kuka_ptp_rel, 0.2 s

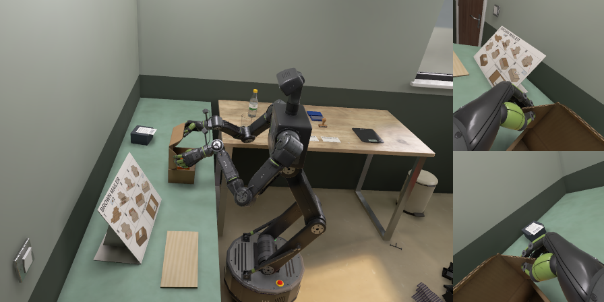R joints 30 25 -30 113 -6 -71 115, 606 -167 176, 73 50 -47, 56 -83 0, 0, tips 16 38 124, 27 49 124, 4 51 125, -13 53 121, -27 49 109. L joints 33 17 -40 113 -20 -86 124, 586 116 177, 80 -39 -47, -44 -90 0, 0, tips 15 -39 124, 22 -50 125, 3 -52 124, -12 -53 122, -27 -49 109. Torso joints 459. Base. Camera 357 1644 1130, -1 -87 -50, -100 -4 9

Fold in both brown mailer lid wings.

R: PTP_REL {A1 0.40, A2 -2.28, A3 -2.32, A4 0.75, A5 -4.62, A6 -4.27, A7 2.49}
R: SET_index({index_x 0.0, index_y -2.5, index_z -1.2})
L: PTP_REL {A1 0.51, A2 -3.05, A3 -1.68, A4 -0.98, A5 -3.90, A6 -3.50, A7 0.95}
L: SET_thumb({thumb_x -1.3, thumb_y 0.4, thumb_z 0.8})
L: SET_index({index_x 0.4, index_y 1.7, index_z -0.1})
